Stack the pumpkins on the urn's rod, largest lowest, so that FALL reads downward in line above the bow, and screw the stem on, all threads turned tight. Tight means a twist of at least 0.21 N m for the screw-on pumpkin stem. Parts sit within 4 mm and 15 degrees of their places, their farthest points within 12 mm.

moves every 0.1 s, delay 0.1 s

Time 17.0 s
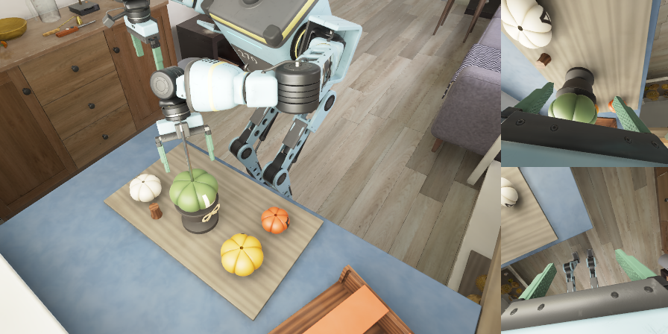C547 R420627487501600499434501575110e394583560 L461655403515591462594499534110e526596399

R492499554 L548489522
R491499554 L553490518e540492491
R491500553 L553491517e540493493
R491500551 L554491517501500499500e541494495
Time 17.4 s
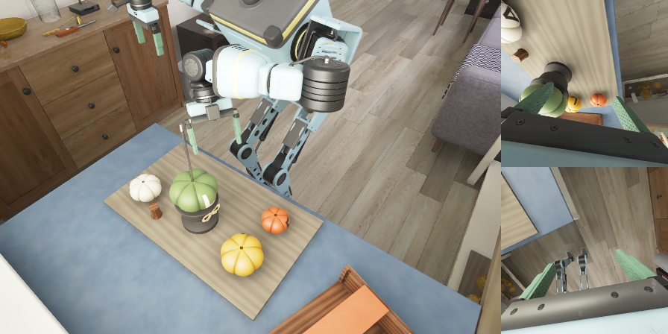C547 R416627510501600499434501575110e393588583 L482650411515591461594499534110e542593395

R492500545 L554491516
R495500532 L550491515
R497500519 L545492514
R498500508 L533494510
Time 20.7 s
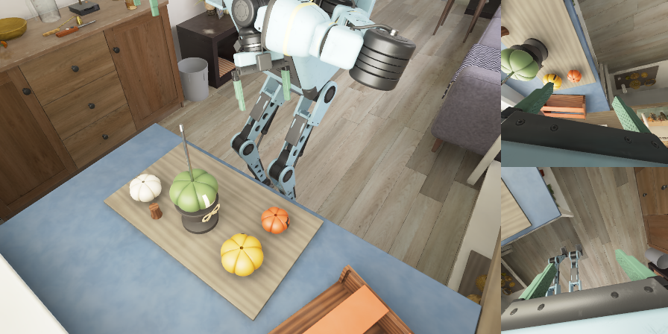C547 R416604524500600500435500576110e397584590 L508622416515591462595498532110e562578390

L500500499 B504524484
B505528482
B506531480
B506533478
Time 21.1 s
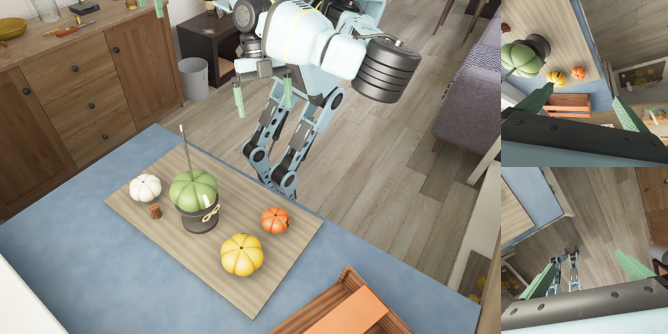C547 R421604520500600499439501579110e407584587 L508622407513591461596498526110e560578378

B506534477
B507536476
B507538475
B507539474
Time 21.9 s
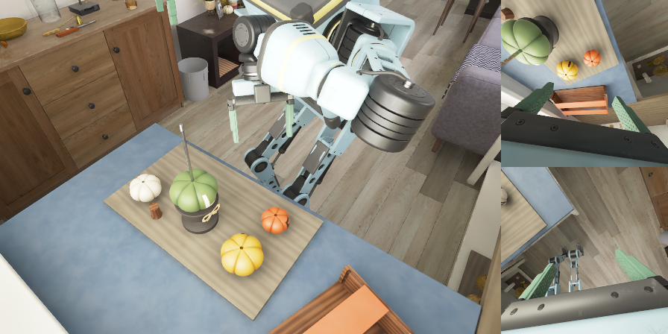C547 R435604507500600500451500587110e428584577 L505622384507591460599498513110e554578350

B506534477
B506533479
B506530480
B505527482
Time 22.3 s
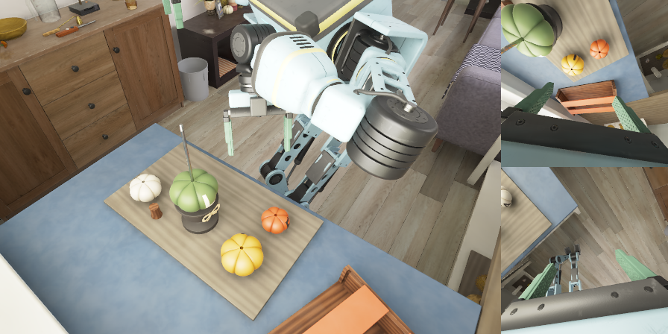C547 R442603500500600500457500590110e441584569 L503622372504591459600498505110e547578333

B504523484
B504519487
B503516490
B502512492
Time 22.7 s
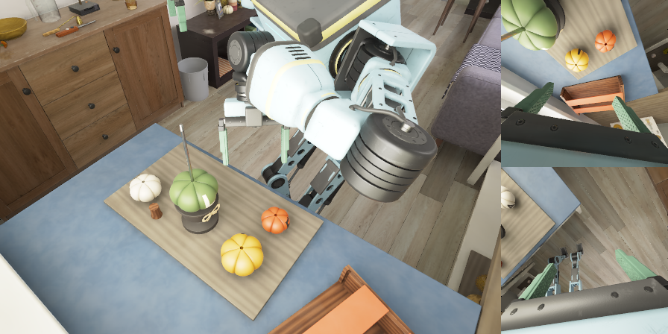C547 R445603496500600500461500592110e447584565 L501622365503591459600498501110e544578325

B501508495
hold
hold
hold
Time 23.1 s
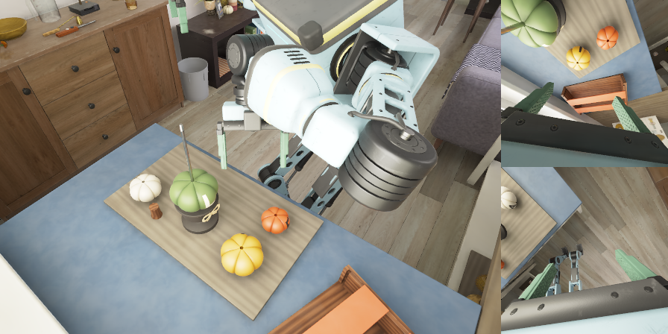C547 R446603495500600500462500592110e449584564 L500622364502591459600498501110e543578323

hold
hold
L500502498501501499500
L500504496502503497500e505498500
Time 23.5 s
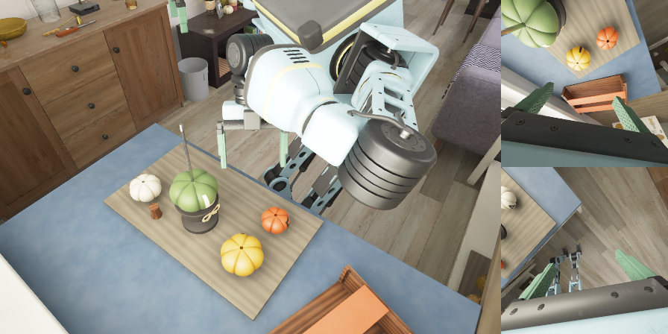C547 R446603495500600500462500592110e449584564 L500622364502591460600497500110e543578323

L499507493503507494500e508496499
L498509490504510491500e510495498
L498511488506511490500e512494498
L498513487507512489500e510495499
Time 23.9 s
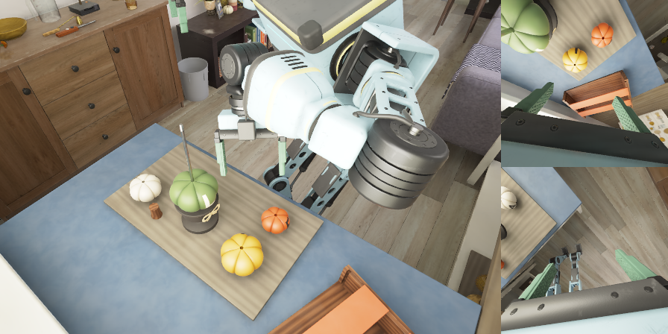C547 R446604496500600500462500592110e449584564 L500626360509593465598486487110e547576322

L497513487507513489500e507501498
L496515487508513489500e504506498
L495516488508513490500
L494516488508514490500
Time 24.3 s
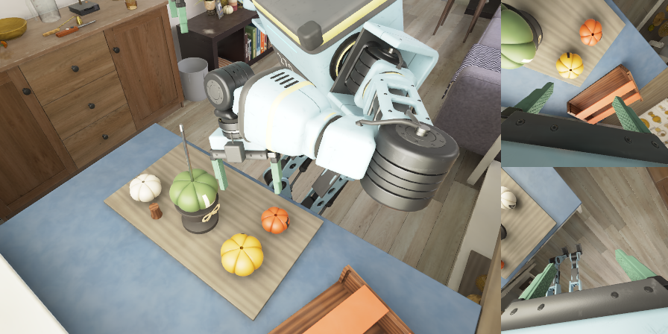C547 R446604495500600500462500592110e449584564 L498631355517595472591475469110e549577321

L493516489508514490500
L492516489509513490500
L491517490509513491500
L491518490509514491500
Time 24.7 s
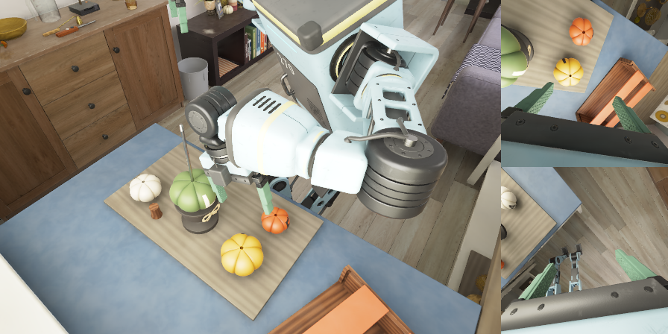C547 R446603495500600500462500592110e449584564 L495639350527594482577467445110e547582321

L490519491509514492500
L489519492510513492500
L489519492511513492500
L489520493511513492500
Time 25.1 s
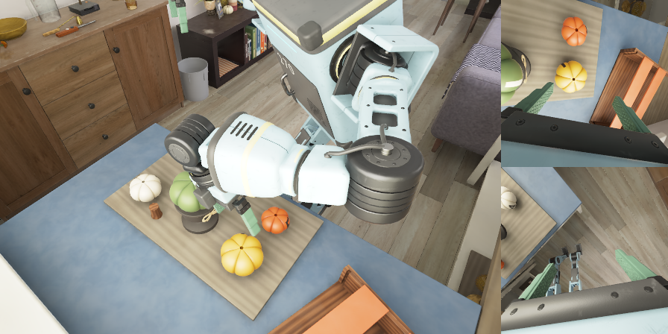C547 R446603495500600500462500592110e449584564 L491647346535593489562468428110e543585322

L488521494511513493500
L487521495511513493500
L487522496511513494500
L487523497512512494500e480510509
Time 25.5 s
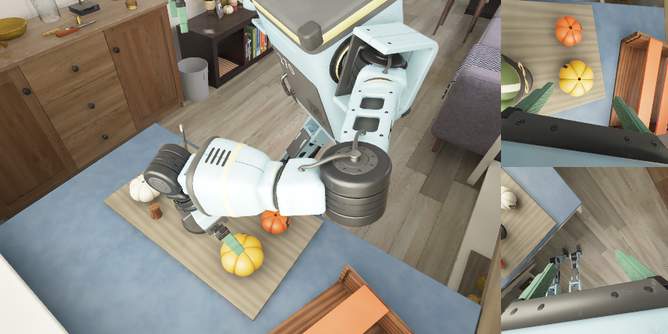C547 R446603495500600500462500592110e449584564 L485657344545589498541478412110e534591325

L487523498512512494500
L486522498512512494500
L488522499512512495500
L489520500511510496500
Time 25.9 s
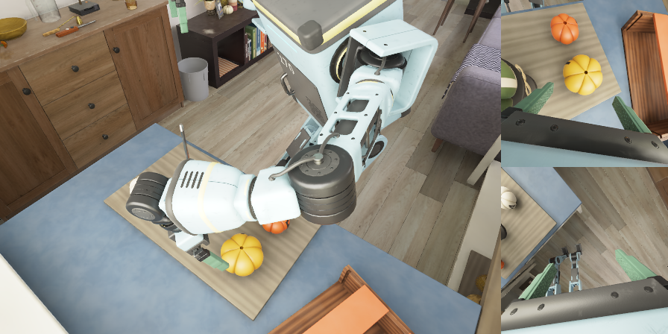C547 R446604495500600500462500592110e449584564 L480666343552585505526490404110e526595329

L492514500507507498500
L495508500504504499500
L498503500502502499500
L499501500
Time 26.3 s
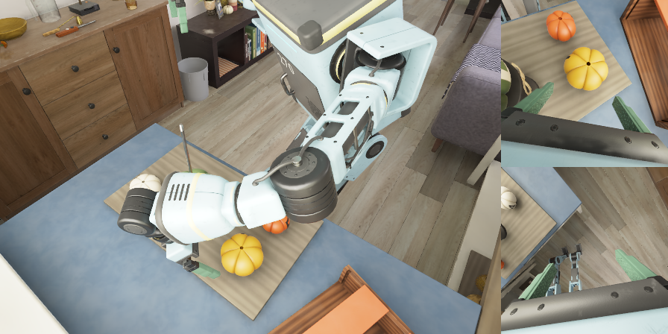C547 R446603495500600500462500592110e449584564 L477671343556582509516500401110e520600333

hold
hold
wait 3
L503504500
L507509501
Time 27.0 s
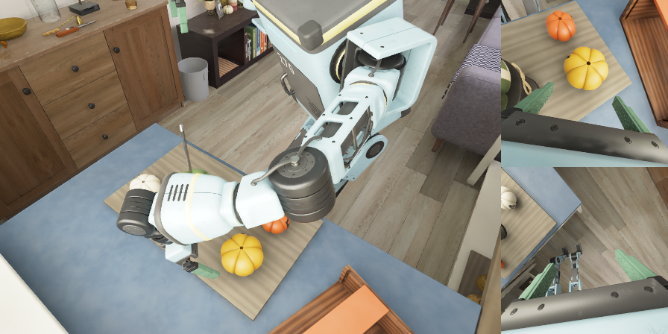C547 R446603495500600500462500592110e449584564 L477671343556582509516500401110e520601333

L513516503
L517521504501500501500
L519522504
L517521503
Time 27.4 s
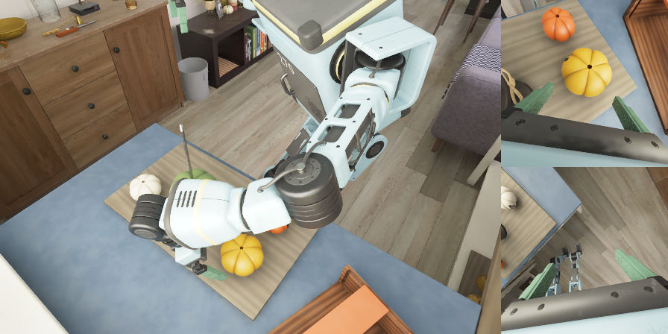C547 R446604495500600500462500592110e449584564 L482677345555583509516500401110e523603331

L514516503
L511511502
L508507501
L506505501
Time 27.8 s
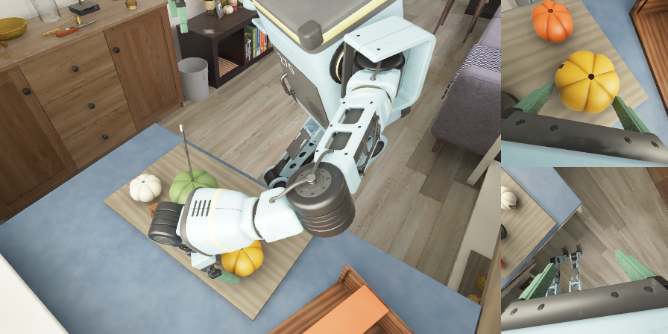C547 R446604495500600500462500592110e449584564 L488684346555583510516501401110e527606329

L504503501
hold
hold
hold
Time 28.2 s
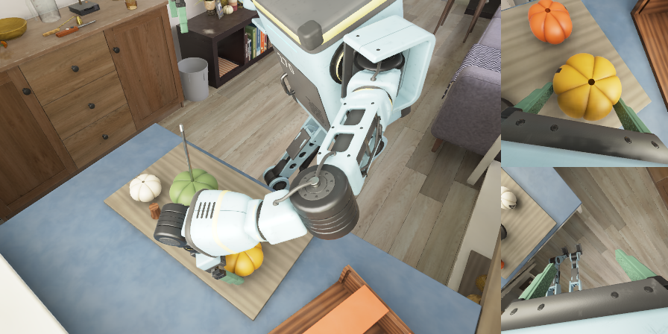C547 R446603495500600500462500592110e449584564 L490686346555583510516501401110e529606329

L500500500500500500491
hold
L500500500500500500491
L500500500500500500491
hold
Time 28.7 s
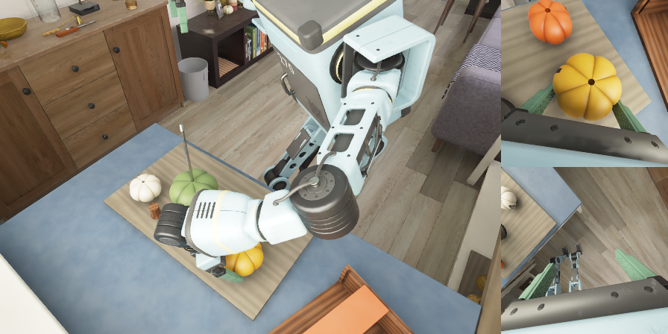C547 R446603495500600500462500592110e449584564 L490686346555583510516501401099e529606328

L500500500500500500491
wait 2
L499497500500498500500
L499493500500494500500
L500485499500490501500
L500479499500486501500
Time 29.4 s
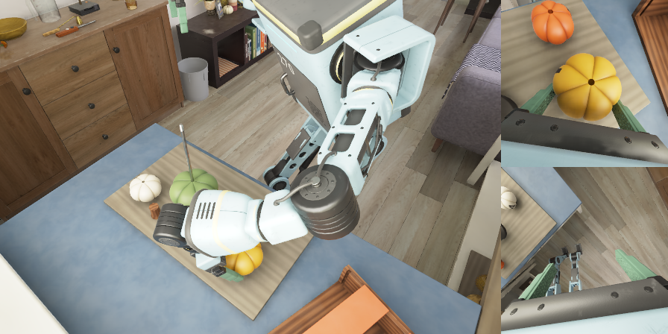C547 R446604495500600500462500592110e449584564 L490684346554583513522500403099e530605327

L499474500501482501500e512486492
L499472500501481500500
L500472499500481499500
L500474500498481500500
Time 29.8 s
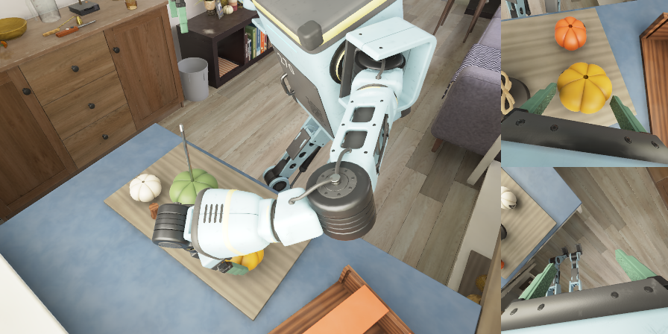C547 R446604495500600500462500592110e449584564 L489674346549583525543501410100e535601325

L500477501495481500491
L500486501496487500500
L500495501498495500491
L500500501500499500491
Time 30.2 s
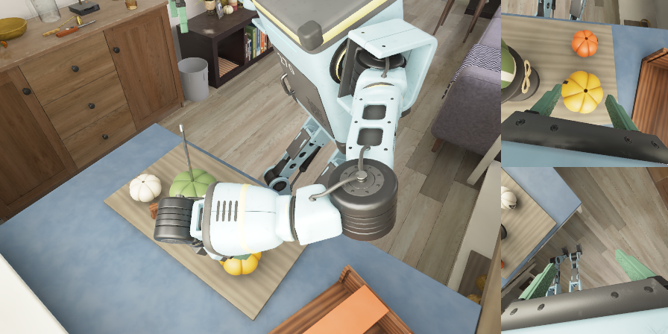C547 R446603496500600500462500592110e449584564 L489665346542585532565496424077e541597322

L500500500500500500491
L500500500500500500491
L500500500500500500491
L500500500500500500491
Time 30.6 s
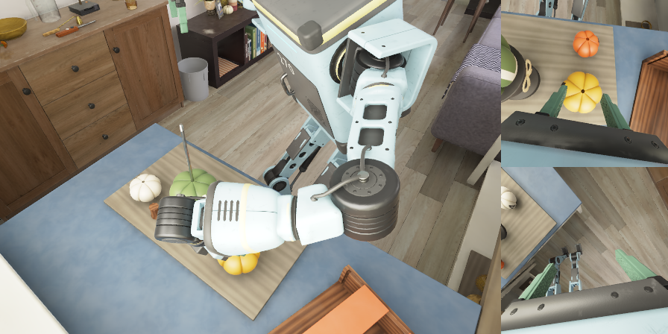C547 R446603495500600500462500592110e449584564 L489665346542585532565496424059e541597322

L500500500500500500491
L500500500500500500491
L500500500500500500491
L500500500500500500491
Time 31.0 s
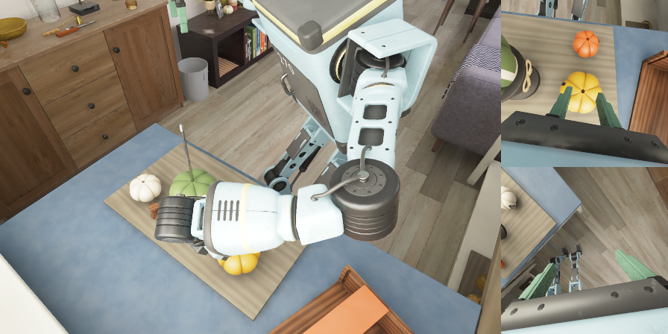C547 R446603495500600500462500592110e449584564 L489665346542585532565496424041e541597322

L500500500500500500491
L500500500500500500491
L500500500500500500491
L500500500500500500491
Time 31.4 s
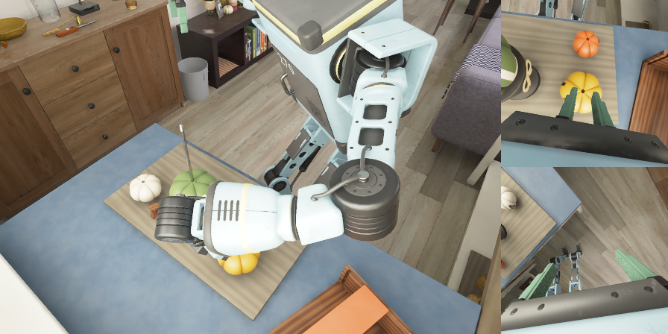C547 R446603495500600500462500592110e449584564 L489665346542585532565496424023e541597322

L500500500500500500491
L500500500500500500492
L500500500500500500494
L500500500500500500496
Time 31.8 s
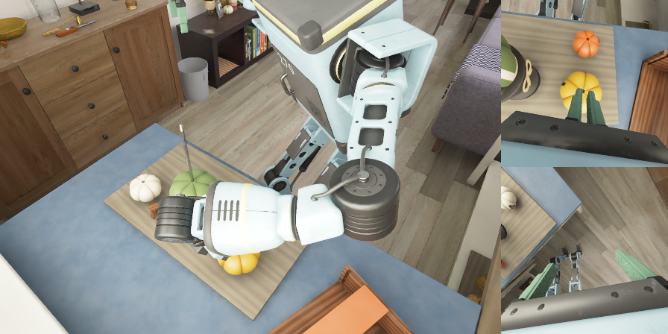C547 R446603495500600500462500592110e449584564 L489665346542585532565496424010e541597322

L500500500500500500497
L499501499500500500540
L496503496501500500540
L491506492502500500540
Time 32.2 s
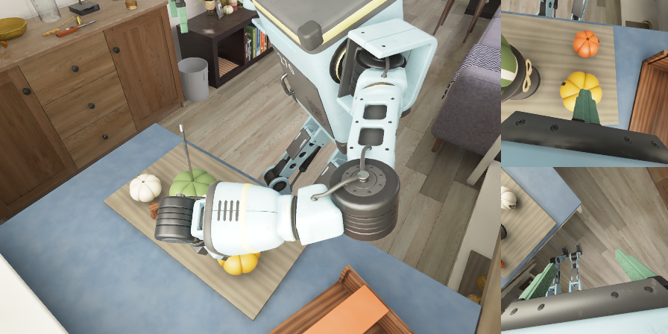C547 R446603495500600500462500592110e449584564 L489665346542585532565496424000e541597322

L486509488502499499540
L484511485502499499540
L483511484503499500540
L485509487502499500540
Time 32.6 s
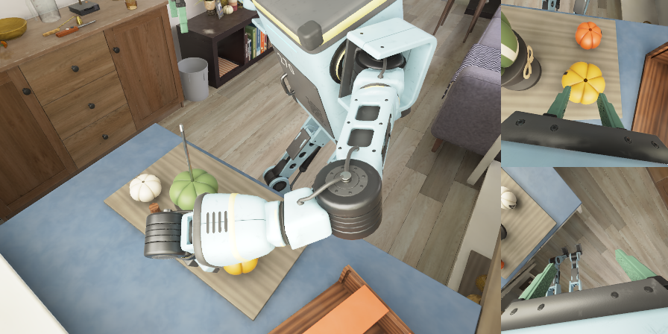C547 R446604495500600500462500592110e449584564 L484668341542583535566498425057e535600325

L489506491501500500539
L494504495501500500500
L498502497
hold
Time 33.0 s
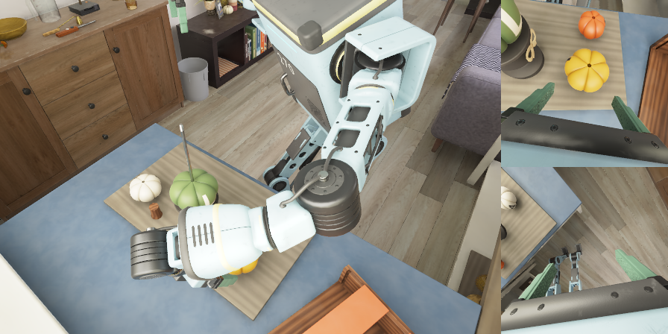C547 R446604495500600500462500592110e449584564 L479671337542582538567501425110e529603328

hold
hold
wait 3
L502504502
L504508505
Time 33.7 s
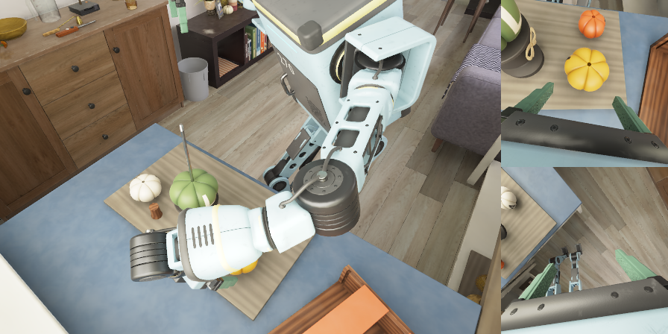C547 R446603495500600500462500592110e449584564 L479671337542582538567501425110e529602328

L509515508
L512521510
L514523512
L512521512
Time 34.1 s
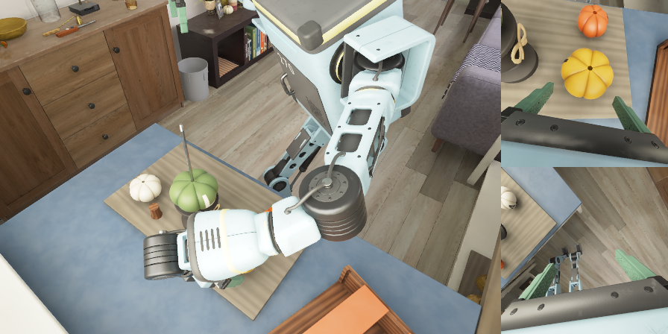C547 R446604495500600500462500592110e449584564 L484680341542582538567500425110e533606326

L510515509
L508510507
L506507505
L505506504
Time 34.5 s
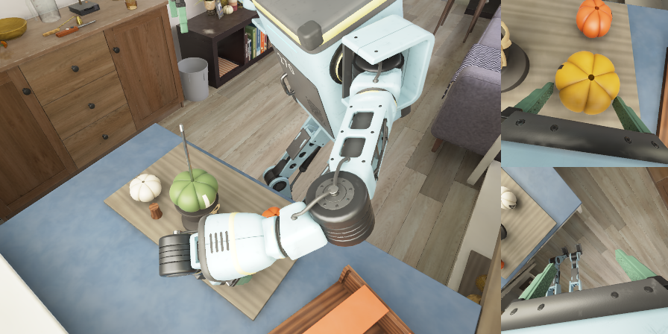C547 R446603495500600500462500592110e449584564 L488685345542582538567500426110e535608326

hold
hold
hold
L500500500499500500491
hold
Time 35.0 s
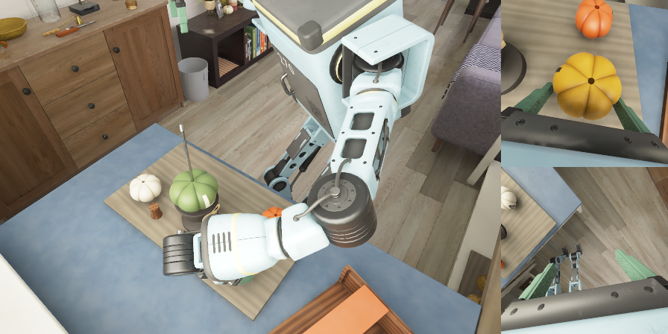C547 R446603495500600500462500592110e449584564 L488686345542582538567500426110e536608325

L500500501500500500491
L500500500500500500491
L500500500
hold
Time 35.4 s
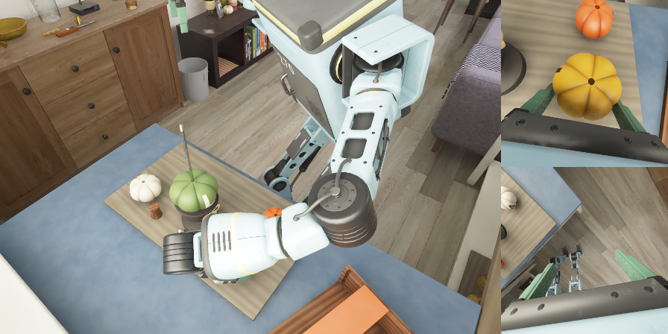C547 R446603495500600500462500592110e449584564 L488686345542583538567500425098e536608325

hold
L500500500500500500491
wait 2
L500493500500498500500e500494498
L499485500500497500500
L499471500500494500500
L500459502500492500500
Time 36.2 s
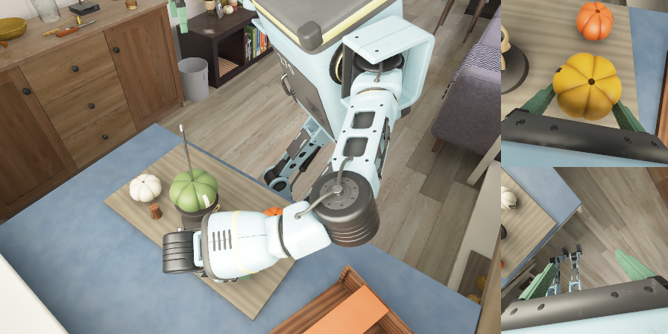C547 R446604495500600500462500592110e449584564 L488681345541583539569500428098e538604324

L500453502498488500500
L500455503496485499500
L500464503494483499500
L500474503492483500500e516484495
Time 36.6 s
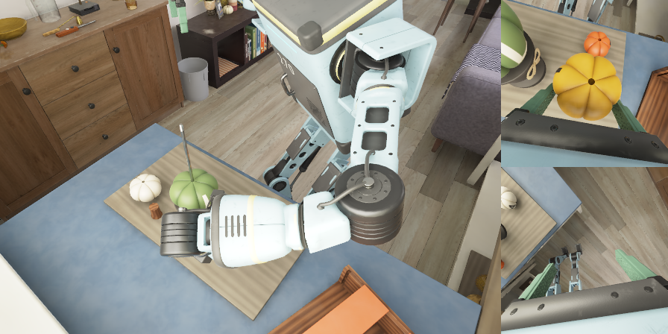C547 R446603495500600500462500592110e449584564 L488662346534585541582496442098e546597321

L500481502492483500500
L500483502492483500500
L500483502492483501500
L500483503492483501500
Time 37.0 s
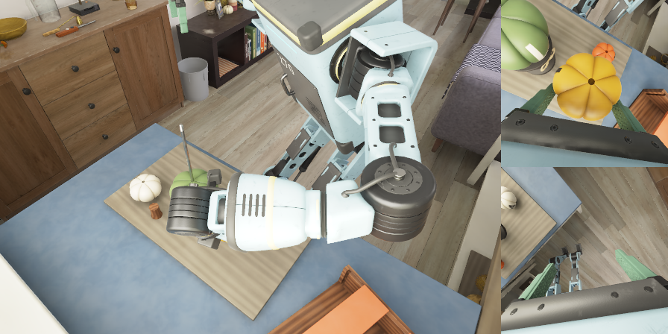C547 R446604495500600500462500592110e449584564 L488655347525589538592491463098e551593320

L500483503493482501500
L500483503494482501500
L499483502494482502500
L499483502494482502500
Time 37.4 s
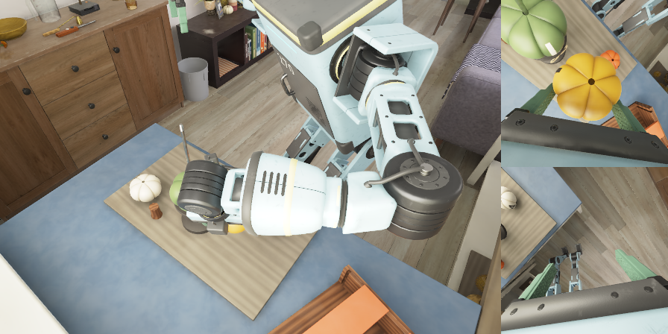C547 R446603495500600500462500592110e449584564 L488648348514593533599489489098e557590319

L500483502495482502500
L500483503496482502500
L500482503496482503500e511492500
L500482503496481503500
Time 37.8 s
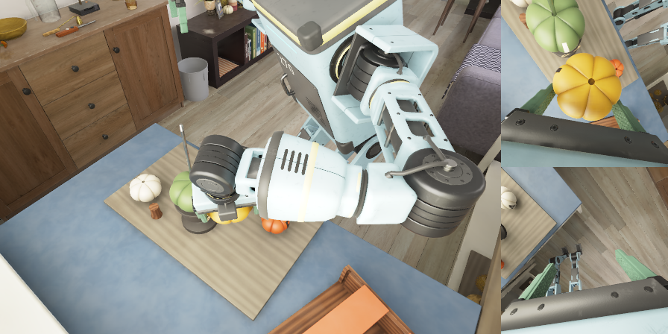C547 R446603495500600500462500592110e449584564 L488640349501596526598493520098e564587318

L500482502496481503500
L500483502497481503500
L500483502498482504500
L500482502498482504500
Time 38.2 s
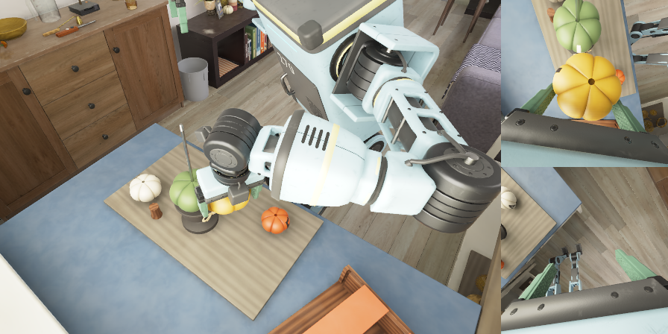C547 R446604495500600500462500592110e449584564 L488633350492598520590498544098e567586318

L500482503499482504500
L500482503499481505500
L499482502500481505500
L500482502500482505500
